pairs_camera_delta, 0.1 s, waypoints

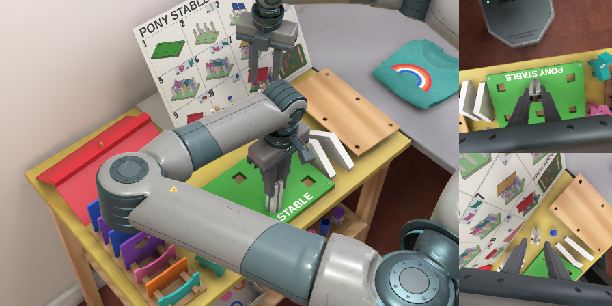R 83 -178 1476, 1 63 78, 94 26 -22, 41. L 98 71 1340, 0 62 78, -75 51 -41, 24. Base. Camera 1908, 0 -63 -78

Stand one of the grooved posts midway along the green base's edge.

R: position x=+0 y=+14 z=+17 rotation rx=+0.0 ry=-0.1 rz=-0.1 | L: position x=+0 y=+2 z=+2 rotation rx=-0.4 ry=+0.1 rz=-0.1 grip=-23 | base forward=+0 left=+0 turn_left=+0.0
